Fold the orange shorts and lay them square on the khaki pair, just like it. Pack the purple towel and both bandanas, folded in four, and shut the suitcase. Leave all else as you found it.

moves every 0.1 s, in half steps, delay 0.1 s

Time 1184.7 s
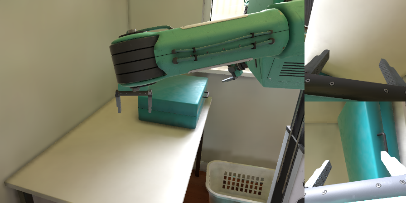C523 R599601594436550558550585482110e638488596 L478603459502599510400501505110e490528365

L502474431504538499500
L502476431504538499500
L502476431504538499500
L503476433504540499500
L503476433506540498500
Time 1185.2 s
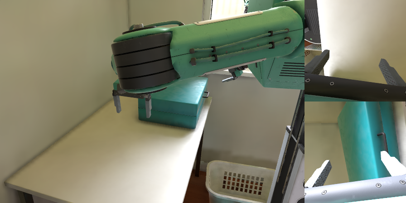C523 R599601594436550558550585482110e638488596 L479597441507599513408501539110e494524347

L502476431506538498500e524480442
L506476430504538499500
L521478426503536495500
L539480423503534489500
L547482421503534487500
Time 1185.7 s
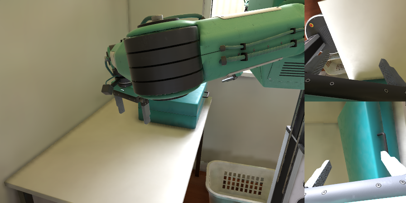C523 R599601594436550558550585482110e638488596 L482591423514598513426501568110e501520330

L548482419501534487500
L548482419501534487500
L547482419503534487500
L547484419502534485500e542486449
L547482419502534485500
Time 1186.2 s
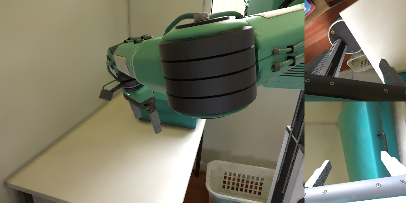C523 R599601594436550558550585482110e638488596 L494586402529595509451506587110e512518314

L548480419501534487500
L548482419501534487500
L547482419503534487500
L547482419503534487500
L546482417501534487500
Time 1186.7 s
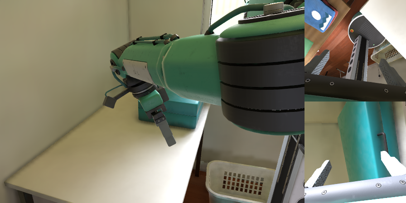C523 R599601594436550558550585482110e638488596 L506582382541591500481508598110e525516302

L546482417500534485500
L547482419502534485500e551490468
L547482419503534487500e554486469
L545480420501534487500
L544480418501534487500
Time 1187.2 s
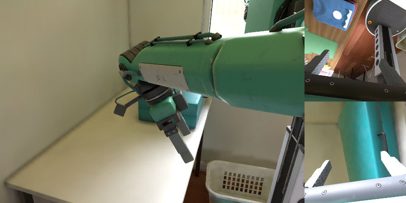C523 R599601594436550558550585482110e638488596 L518577360550586488513506599110e540513292

L544482418503534487500
L543482420501532487500
L534486441499524490500
L521490463500516494500
L514494475501512496500
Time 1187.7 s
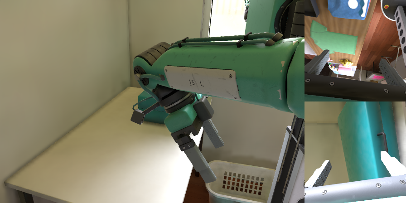C523 R599601594436550558550585482110e638488596 L528573342554581475539502592110e556513285

L512494476501510496500
L514494475499510496500
L514494475499510496500
L515494477499508498500
L509496487501504498500
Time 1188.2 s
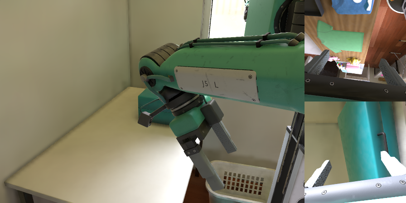C523 R599601594436550558550585482110e638488596 L531572336554579470547501588110e561512284

hold
L502500499500500500500
hold
hold
hold
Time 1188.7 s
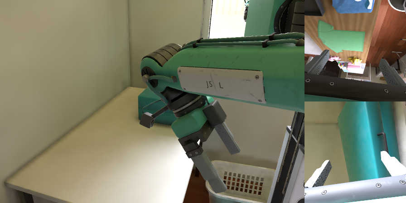C523 R599601594436550558550585482110e638488596 L532572335554579470548500588110e563512283

hold
hold
hold
hold
hold
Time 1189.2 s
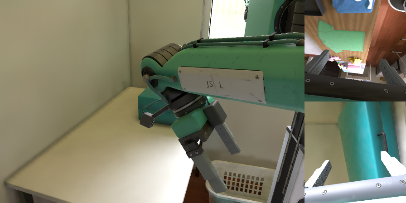C523 R599601594436550558550585482110e638488596 L532572335554579470548500588110e563512283

hold
hold
hold
hold
hold
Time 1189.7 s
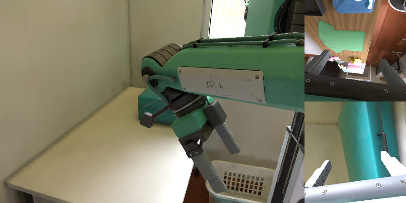C523 R599601594436550558550585482110e638488596 L532572335554579470548500588110e563512283

done
